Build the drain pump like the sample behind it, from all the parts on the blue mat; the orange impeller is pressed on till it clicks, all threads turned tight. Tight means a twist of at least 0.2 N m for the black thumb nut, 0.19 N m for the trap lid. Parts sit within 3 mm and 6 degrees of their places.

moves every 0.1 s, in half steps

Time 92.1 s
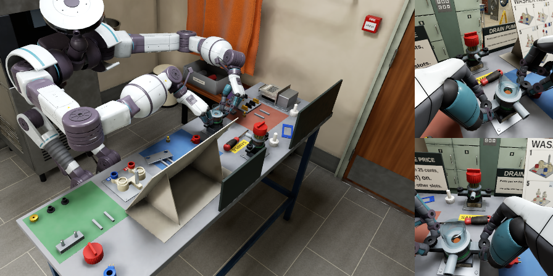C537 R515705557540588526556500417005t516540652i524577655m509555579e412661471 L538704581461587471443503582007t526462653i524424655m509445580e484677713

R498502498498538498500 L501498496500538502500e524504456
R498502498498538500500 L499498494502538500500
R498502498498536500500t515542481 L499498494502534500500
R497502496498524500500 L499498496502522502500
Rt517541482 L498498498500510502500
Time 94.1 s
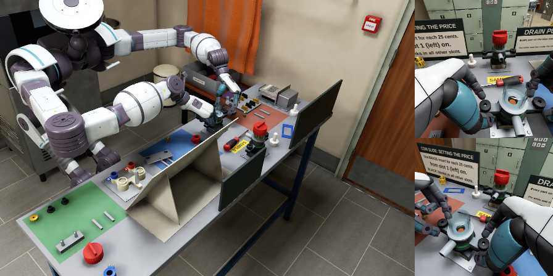C537 R515706557520589540590499456019t521530653i523585655m509554590e400662462 L537704581479587456410500543019t522469653i523414655m509446590e479673722

Rt501502500i500498500m500500503 L500500500500482500500i500501500m500500503
R500496500t501505500i501494500 L502498500t499496500i500504500
R500498500t501506500 L500500502t499494500i500504500
Rt500505500i500494500 Li501505500
R500502500t500505500i501494500 L500500500t500495500i501505500
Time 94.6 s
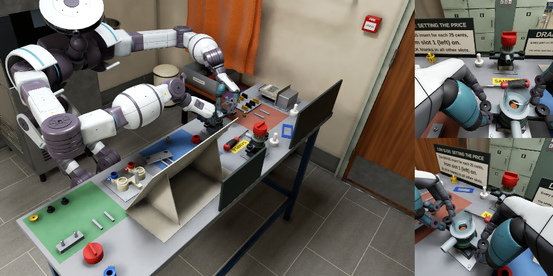C537 R515705556517589543593499463011t522535654i523579655m509554593e399662461 L537704581482587454406500535012t521465654i523418655m509446592e479673722

Rt500501500i500498500 Lt500500499i500504500
Rt501514496i502485495m500500499 L500502500i500502500
Rt503530489i505470488m500500496 Lt502484496i502513496m500500499
R500502500500502500500t505543481i508459479 L500502500500502500500t504468489i505528489m500500496
R498500500500512500500i508460480m500500496 L502500500500514500500t506456482i508540481
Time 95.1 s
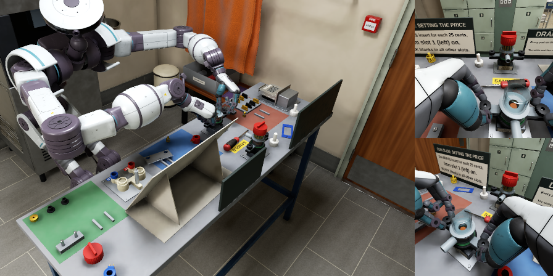C537 R515705556518589543593499463007t522538653i524576655m509554590e399663461 L537704581482587454407500536008t521462653i524422654m509446591e479673722

R498500500500526500500t505542481i508459479m500500496 L504500497500526500500m500500496
R498500502500534500500m500500496e517492511 L505500497500534500500m500500496
R498500500500536498500m500500496 L505500497500536500500m500500496
R498500500500536498500 L504500497498536498500t504458481m500500496
R498500500500536500500t510541482m500500496 L503500495498534500500
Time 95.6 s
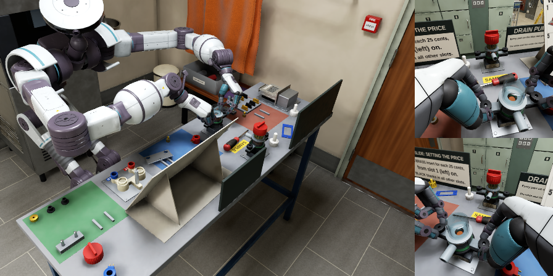C537 R515705557530588537579499439006t516539652i525577655m509555584e403662464 L537704581471587461420501561006t525461653i524423654m509446585e480675720

R498502498498536500500e532492524 L503498495500536500500t501458481m500500496
R498502498498536498500t514540482m500500496 L503498495500536500500
R498502498498536498500 L501498494500536500500
R497502496498538500500t516540483m500501498e538490535 L501498494500538500500t497458480m500499498
R495502497498538500500 L500498492500538502500
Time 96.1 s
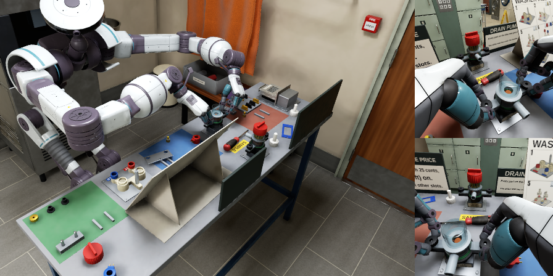C537 R515705558540588527556500417005t515540652i526576655m509555579e412661471 L538704581462588471443503582007t528461654i524423654m509446580e484678713

R493500497498538500500 L501496494500538502500
R493500495498538500500t517540482 L498496492502538500500
R493500495498536500500 L498498492502536500500t495458480m500499499
R493500495498526500500 L497496495502526502500
Rt520540482e511492512 Lt493458480
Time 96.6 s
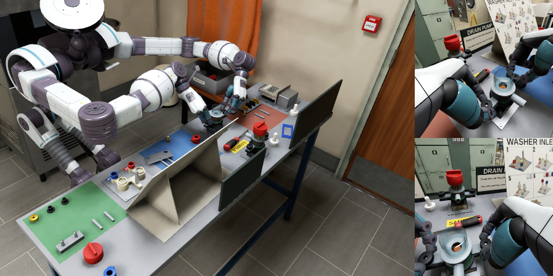C537 R516705558546588515531500405004t513541651i526575655m509555579e421662480 L538704580455588482468503595008t529462654i524423654m509444579e489680703

hold
hold
R497498495t518532488i504466484 L500498498500502500500t497466486i506532486
R502498498500502500500t507513497i500487496 L502498498500500500500t496486496i502513496
Rt500499500i501500500 Lt499500500i500499500
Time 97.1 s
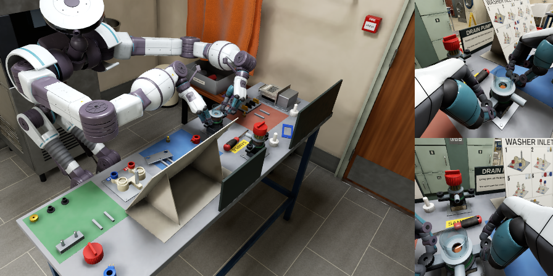C537 R516705558545588514530500405005t513540651i525576655m509555579e421661481 L538704580455588482468503595008t530463654i524424654m509444579e489681703

Ri501501500 Lt499500500
R499498496t501500500 L502498498500502502500t499499499i500498500
R500496498500500500500t501501500i499501500 L502496500t500499499
R497480496t501500500i500502500 L502480502t500500499i500497500
R492460489t504496500i499507500m500499503 L505462505500498500500t499501499i499497500
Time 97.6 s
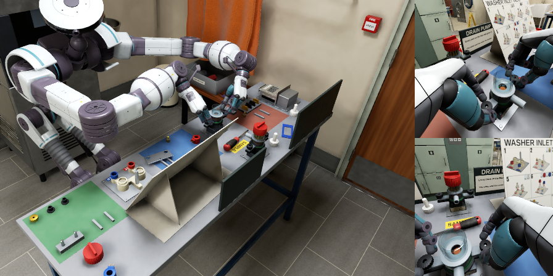C537 R516703557546588514529500404010t512536652i526578655m509555579e421660480 L538702580455587482469503595013t530466654i524421654m509444579e490680702

R473442469t507492500i497509499m500500507e470468472 L513438514500486500500e501466512
R452436447t507493501i497507500m500500507e449466449 L527424523500474502500t496502500i499498500m500501506
R433432426t505496501m500500508e424466430 L556420531498460502500t495501500m500502509
R425440414500498500500i499501500m500500507e408474423 L580430530496450503500t494500500i500500501m500502509
R422444408m500499506e398476423 L599446524496442503500i500500501m499500508
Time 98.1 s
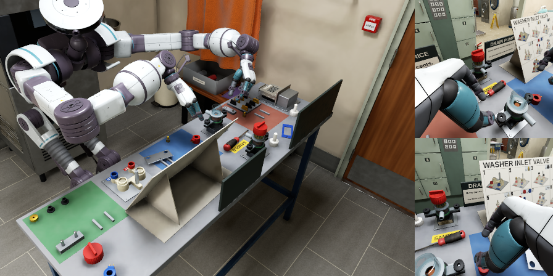C537 R503687542547587514530500405021t520529653i523587655m509555589e406652467 L550684586459586469444503583015t524467653i523418654m509446587e488671707

R421450406500500500500t501501500m500500503e393480428 L606468517497440505500t497499500
R421446406m500500502e388482432 L607480512496438503500
R421446406500498500500e381486439 L604490509496436503500m500500502
R420448409e378490446 L597500506496436503500
R422440408e376488452 L595500503496436501500
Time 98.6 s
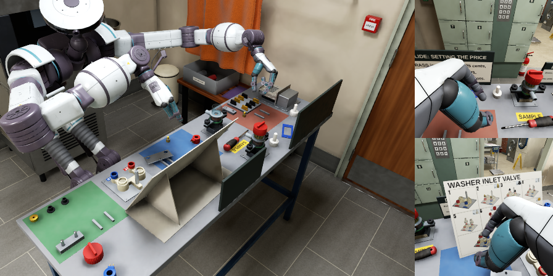C537 R482673518547587515531500405020t521530653i523587655m509554593e376648450 L578678588477583449409500541014t522466653i523418655m508446592e489666706

R422444408500500500500e378494462 L591510503498436500500
R424440410e377494469 L588512502500436500500
R424438412500498500500e376498475 L586514502500436500500
R424434412e380494484 L586516502502436498500
R427436415e392500490 L587526504502436500500
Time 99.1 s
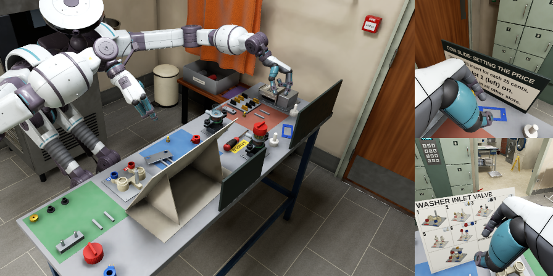C537 R461657494547587515532499405020t521530653i523587655m509554593e343647442 L602681590506582443401497486014t522466653i523418655m508446592e493663697

R435434424500500500500e405498495 L590526508502436498500
R450444439 L594538517504436497500
R465460458 L591548524504438497500
R483478477 L581562536504442497500
L564572542502450498500
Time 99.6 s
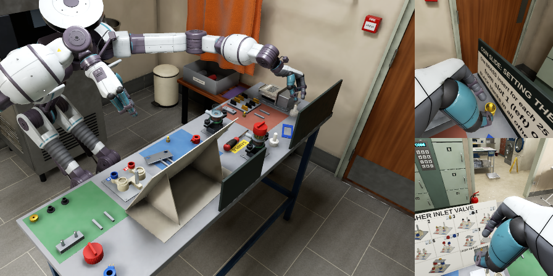C537 R449644480548587516532500405020t521530653i523587655m509554593e326647441 L626691596534582454423496436014t522466653i523418655m508446592e499664677

L538568537502466498500
L517556523502482498500e501516487
L502534512
hold
hold
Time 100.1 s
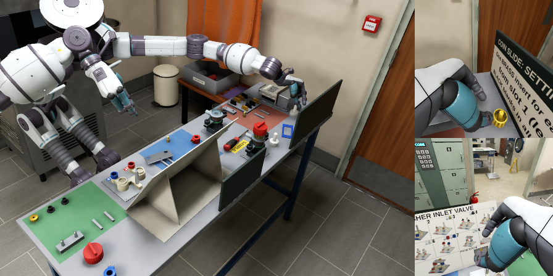C537 R449644480547587515532500405020t521530653i523587655m509554593e327647441 L632702602542582460434497425014t522466653i523418655m508446592e500667673

R500500500
hold
hold
R500500502
R500498502 L500500502
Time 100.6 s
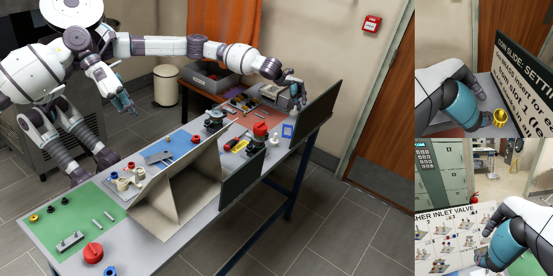C537 R449644480547587515532500405020t521530653i523587655m509554593e327647441 L632703602541582461434497425014t522466653i523418655m508446592e500667673

hold
hold
hold
R493518475498500502500t500496500i499504500 L513508485
R483536448497500505500t500492500i498507500 L526516470502500498500
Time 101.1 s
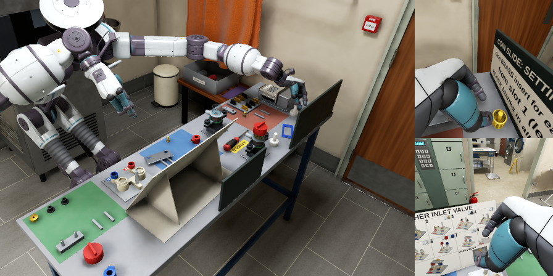C537 R448646477546587514532499405023t521528653i523589655m509554593e326648441 L634704601541582461434497425014t522466653i523418655m508446592e500667671

R477554419498500509500t500489500i499510500e439530501 L532522457
R474564403497500513500t500488500i499511500e437528503 L532522457
R470568396495500517500t500491500i500509500e440528504 L522524471
R470568398493500518500e446526505 L512528487
R471568400492500520500e456522505 L504530499
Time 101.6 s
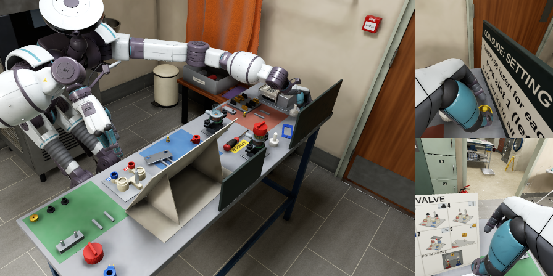C537 R441662454535593512532500405043t521515653i521602655m509555593e311655442 L639710593542582461434498425014t522466653i523418655m508446592e501670656

R471566400492500520500 L502524500t500499500i500502500
R472568396492500520500 L500518500t500496500i501506500
R472570396492500520500 L500508498
R472570396492500520500 Lt500496500i501506500
R470570398492502520500 Lt499496500i500506500
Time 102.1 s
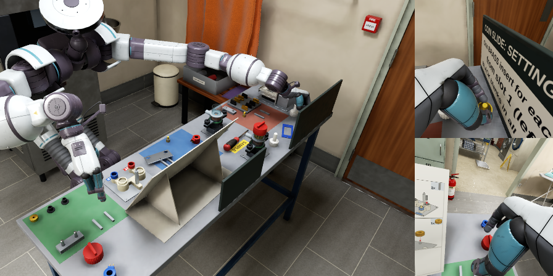C537 R432682424515599505533500406044t521514653i522602655m509555593e304660443 L639713593542582461434499425006t522462653i524424655m508446593e501672656

R473570399492502518500 L500500502i500505500
R473572401491500516500e492508502 Lt500496500i501506500
R474576407493500514500e492504500 Lt500496500i501506500
R478576417494500511500 Lt500501500
R484568442495500507500 Lt500497499i500504498
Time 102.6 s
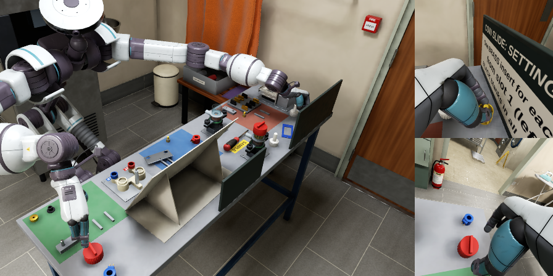C537 R425702399501600501533500405044t521514653i522602655m509555593e302663443 L639713593542582461434499425001t521460653i525431656m508446593e501672656

R493554469496500503500 Lt501493498i501507497m500500496
R498530488 L500496500t501491497
R500510498 L500488500t501491498i501507498m500500496
L500478500m500500496
L498472500m500500496
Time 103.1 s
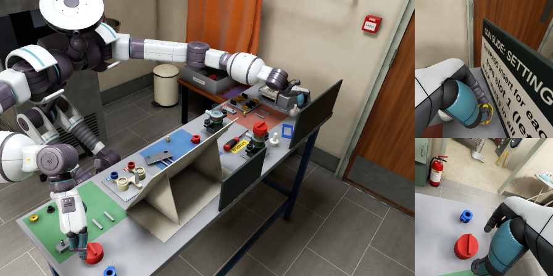C537 R424707397501600499533499405044t521514653i522602655m509555593e301664443 L640711593542582461434498425000t521458653i524430655m508446588e501671656

L500470500t501493498m500500496
L500470500m500500496
L500482500
Lm500500496
L500500500
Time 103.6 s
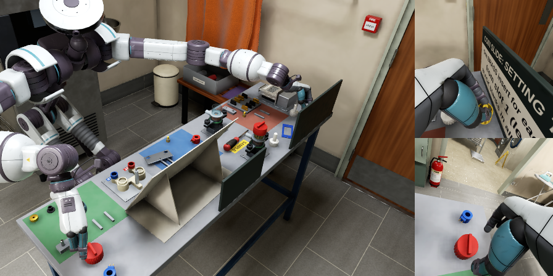C537 R425707397501600499533499405044t521514653i522602655m509555593e301664443 L639706593542582461434498425000t521458653i524430655m509445581e501669656

hold
Lm500499498
hold
R500500498
L500498500
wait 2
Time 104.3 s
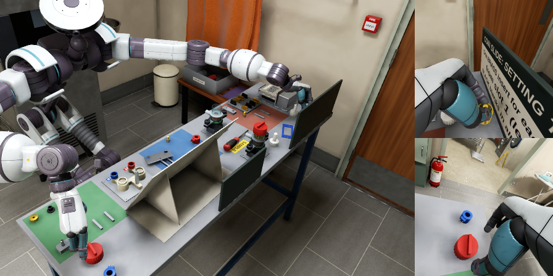C537 R425707397501600499533499405044t521514653i522602655m509555593e301664443 L639705593542582461434498425000t521458653i524431655m509444579e501669656

hold
R513510505500500502500 L479480496e499486525
R527518511 L451462490500504500500e497480556
R527524511 L419454484500508500500e493482583
R516526507 L394464481498512502500e489488594
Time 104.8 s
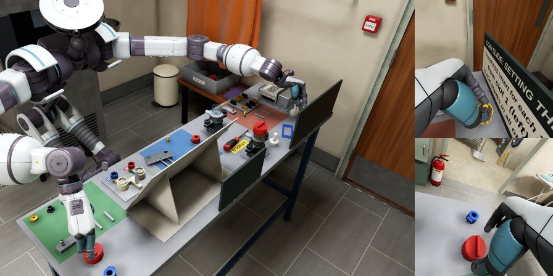C537 R429711398500600500533500405044t521514653i522602655m509555593e305664442 L627698590542582460432499427000t521458653i524431655m509444579e500666666

R507526503 L379464478499516504500e483492595
R502526500 L375464477499518506500e483492583
R500526498 L375468477499520506500e481488577
R500526500t500503500i500498500 L377470477499520506500e483488565
R500518500t500507500i500495500 L377468477499522506500e482488559
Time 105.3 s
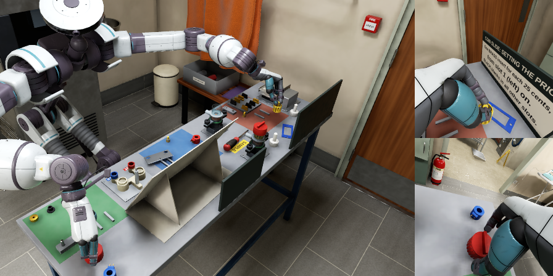C537 R430718398500600500533500406042t521515653i522601655m509555593e306666442 L594689584533582454421497439000t521458653i524431655m509444579e496663688

R500506500 L376464475499522506500e482484551
Ri500495500 L377466477499522506500
Rt500503500i500495500 L377464477499522506500
Rt500503500i500495500 L377466477500522508500e487490533
Rt500503500i500499500 L376464475499520506500e489482525
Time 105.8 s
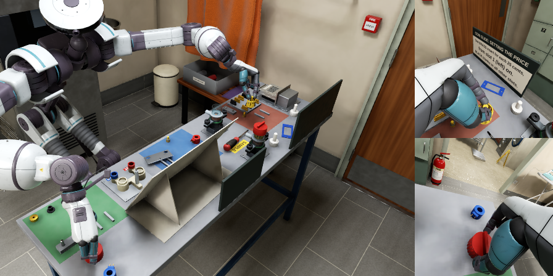C537 R430719398500600500533500405033t521521653i521595655m509555593e306666442 L562680577521583448411493454000t521458653i524431655m509444579e492660699

Rt500501500i500498500m500500499 L376464475499520506500e490480520
Rt501505499i501494499m500500497 L376466475499518506500e493480514
Rt501506499i501492499m500499496 L379472476501516506500
R500500500t501508499i501491499m500500496 L387484479501514504500
R500494500m500500496 L417504483
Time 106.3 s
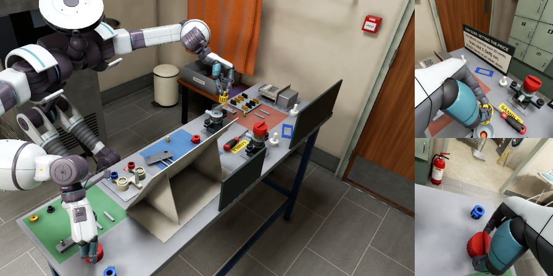C537 R429718398500600500533500405032t522522653i522593654m509554589e306665442 L530673571512583446406491466000t521458653i524431655m509444579e490657702

R500488500m500500496 L449524490501506504500
R502480502i501493499m500500496 L478522494
R502474502
R500468500t500508499m500500496
R498470498
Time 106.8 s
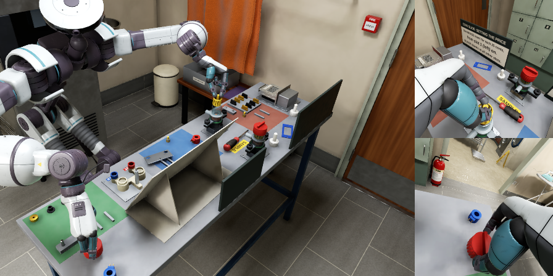C537 R430712398500600500533500405032t522522653i522593654m509554583e306665442 L526677570510584446406490468000t521458653i524431655m509444579e490658702

R500480500m500500496 L498500500
R500492500
hold
R500500500m500501498
L500500500500500498500
L498500502497500496500
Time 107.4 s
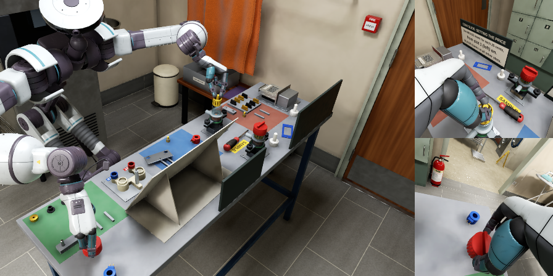C537 R429710398500600500533500405032t522522653i522593654m509555579e306664442 L526677570510583446406490468000t521458653i524431655m509444579e490658702

L499500504496500493500t502493498
L499502504
L500506502
L500510500e498498502
L500514498e499500504
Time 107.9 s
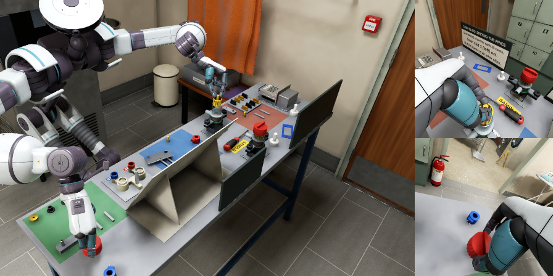C537 R429710398500600499533500405032t522522653i522593654m509555578e306664442 L526678571513582445406493468000t521458653i524431655m509444579e490659704

L500518500e499506504
L500524500e499506504
L500526500e499508504
L498528500
L498536500t498495499
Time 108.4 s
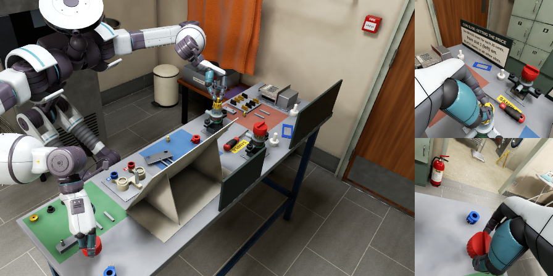C537 R429710398500600499533499405032t522522653i522593654m509555578e306664442 L526682570513582444405493468000t525457653i524430655m509444579e489660705

L502536500
L502516500t499497499i501506498m500500501
Lt500498500i501504499m500500503
Lt500497500m500501504
Lm500501504
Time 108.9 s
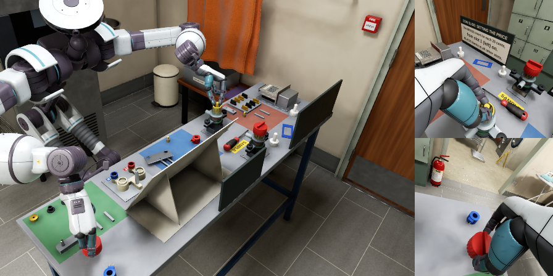C537 R429710398500600499533499405032t522522653i522593654m509555578e306664442 L526687571513582444406493468000t522458653i525430655m509445581e489662705

R501498504 Lt500498500i500503499
R503480522500498500500 L502500500t500499500i500501500m500499499
R506460546500496500500 L502498500t500501500i500500499m500499497
R512450579500490500500 L500498500i500499500
R522452606500486502500 L500498500t500501500m500500499
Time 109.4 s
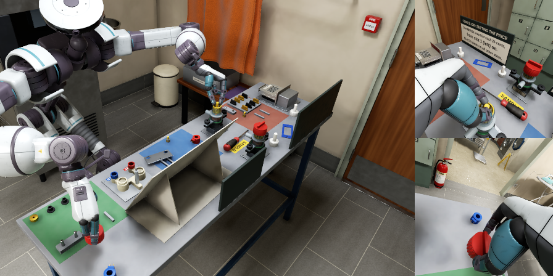C537 R430705405500600499535499406032t522522653i522593654m509555578e306664442 L526687571512582445406493468002t522459654i524429655m509444581e489662705

R529456619500482502500 Lt500502499i500499500
R536460621500480502500e529486494 L502496502t500504500i500497500
R540464622500478502500e535482493 L501482506t500507500i499492500m500500502
R544464622502476502500e545482493 L504466518t500507500i499490500
R548466621502474502500e558482492 L511468551t500504500m500503506
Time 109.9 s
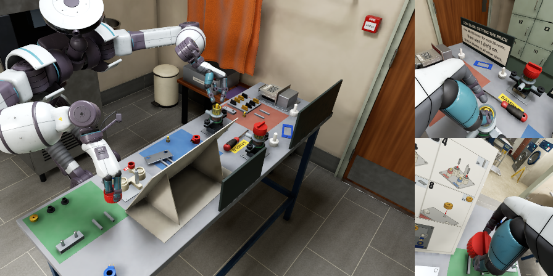C537 R440693439500600498553499415032t522522653i522593654m509555578e313660441 L526683572513582445406493468012t522466653i524422655m509445582e489661706

R550466620500474502500 L520482584502502498500t500501500m500501505
R552468622500472502500 L527504609504504497500t500498500m500500503e440508603
R556468621500470502500 L529518621504506499500m500500503e425508612
R557474617500470502500 L528526625504506499500m500500503e417512609
R559476614502468502500 L528528623504506499500e412510604
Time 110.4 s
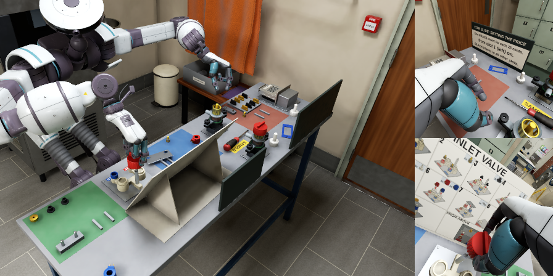C537 R453685471499600497572499431032t522522653i522593654m509555578e333655440 L533684600512583446404496471013t522465653i523418655m509446588e472662731

R561476614502468502500 L528530623505506497500m500500503
R563474614502468502500 L530528623505506497500m500500503
R565478613502466502500e595478517 L529528619504506497500
R568480610502466500500 L527526611504506499500m500499502
R570478608502466500500 L521520590
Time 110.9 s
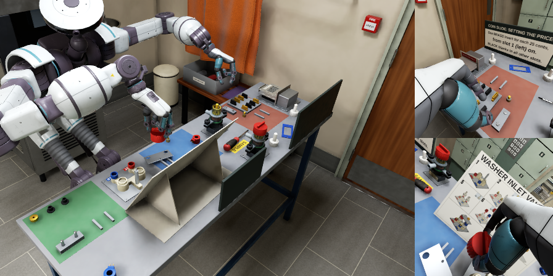C537 R470679501498600497590501456032t522522653i522593654m509555578e358650444 L540691631511585449403499477013t522465653i523418655m509446592e450664751

R572482608502466500500e598484530 L514512565
R574484607502466500500e597484535 L509508533
R575486605504468499500e594490538
R579490604504468497500e595496543 L500502500
R581492602502468498500e594498548 L500500498500500498500
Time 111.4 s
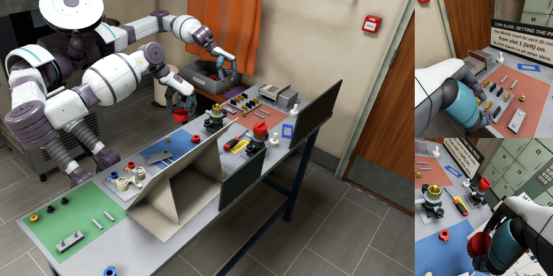C537 R489675529498600498599502485032t522522653i522593654m509555578e385647454 L542693640511586449403499477013t522465653i523418655m509445593e443664755

R583492601502470498500e595498556 L500498500
R584494601504470497500e592504558
R588500598504472497500e591504565
R591508593502474498500e588506569
R591518585502478498500e582512571
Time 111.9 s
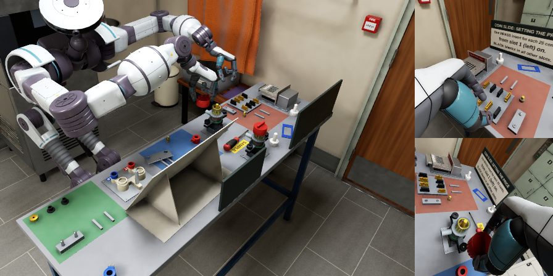C537 R509674553499600499600502509032t522522653i522593654m509555578e410647471 L542693640512585449403500477013t522465653i523418655m509445593e443664756

R585526576502480498500e574518568
R564536552502488498500e551524549
R539540529502494498500e525524523
R518528507
hold
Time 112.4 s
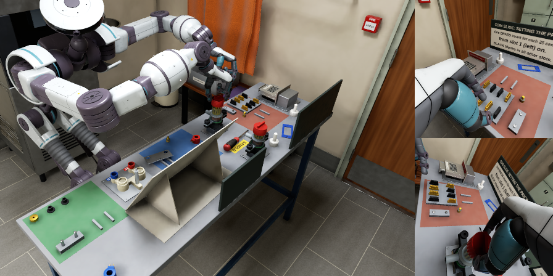C537 R526682569499600499597502522032t522522653i522593654m509555578e422651482 L542693640512585449403500477013t522465653i523418655m509445593e443664756

hold
hold
R500502500
hold
L500502500
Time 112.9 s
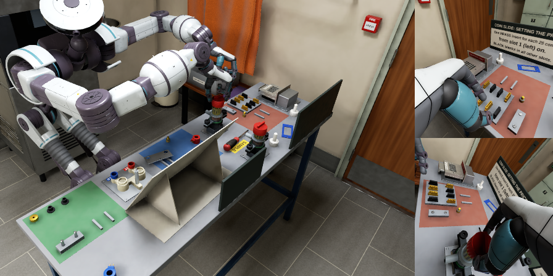C537 R526682568499600499598501522032t522522653i522593654m509555578e422651482 L542693640512585449403500477013t522465653i523418655m509445593e443664756

R500502500 L500502500
R500502500
hold
hold
R498500500498500498500t500513498i502488498m500500501
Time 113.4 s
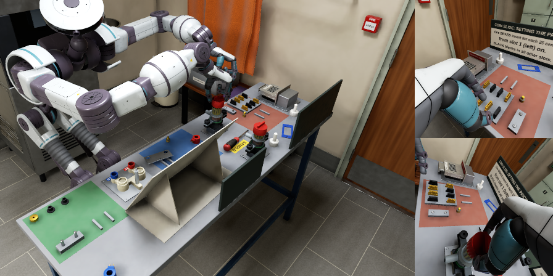C537 R526682568499600499598501522032t522522653i522593654m509555578e422652482 L542693640512585449403500477013t522465653i523418655m509445593e443664756

R494500501495500497500t500519497i502482497
R494502501
R498506500t501519497i502481497
R502510498
R502512498
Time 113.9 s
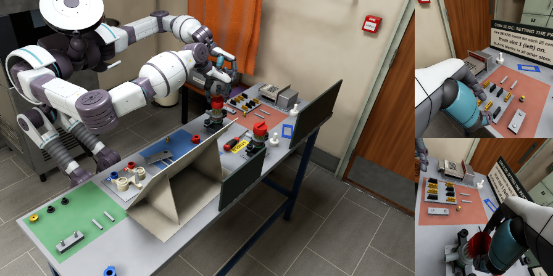C537 R526684568501600497598500522031t521523653i522593655m509555579e421652482 L542693640512585449403500477013t522465653i523418655m509445593e443664756

R500512500
R500510500500504500500
R500506500500522500500
R500506502500544500500
R498504500500556500500e515474523
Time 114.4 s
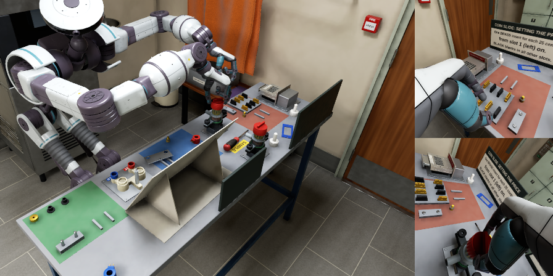C537 R526685568501600498600499501031t521523653i522593655m509555579e422651483 L542693640512585449403500477013t522465653i523418655m509445593e443664756

R498502500500558500500
R500502498498558500500
R500502498498558500500e527474539
R498502500498558500500
R498500500498554500500
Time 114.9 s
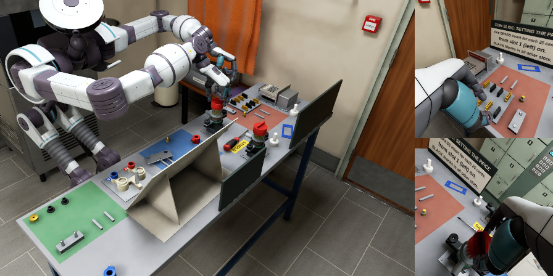C537 R525685568500600498587499451030t521523653i522593655m509555579e428645492 L542693640512585449403500477013t522465653i523418655m509445593e443663756

R498498500498534500500
R500492500
R498488498
R498486498
hold
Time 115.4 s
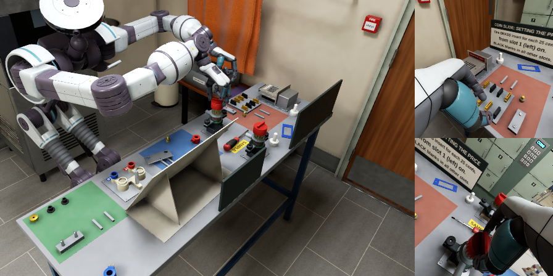C537 R525685568499600498582499443031t521523653i522593655m509555579e430644496 L542693640512585449403500477013t522465653i523418655m509445593e443664756

hold
hold
R500496500t500510499i501491499
R500502500500496500500t499500500i500499500e498494498
R500502500500478500500t500499500i500501500
R500502500502456500500i500501500
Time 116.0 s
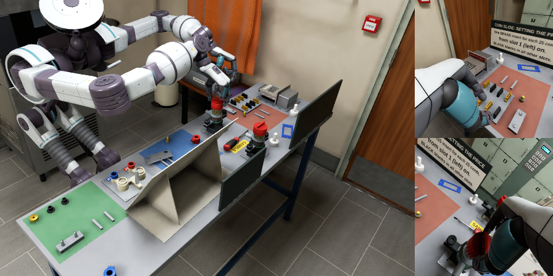C537 R526685568500600497585499448033t521521653i522594655m509555579e429643494 L542693640512585449403500477013t522465653i523418655m509445593e443664756

R498504500502446500500i500501500
R505506503502448500500t500499500i500501500e478524464
R534504528502466500500t500495500i500504500m500500501
R553504550502486500500m500499506
R495506556m500500507e515496521
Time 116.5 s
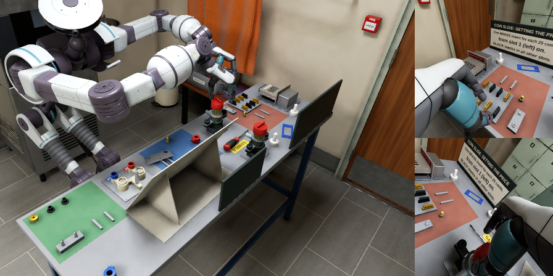C537 R532685575500600498598499480042t521513653i521598655m509555583e429648493 L542693640512585449403500477013t522465653i523418655m509445593e443664756

R425506534t501505500m500500507e481490475
R430500478t500503500m500500507
R475494432502500500500m500499506
R484502413
R474504416i498488499m500500502e451506441
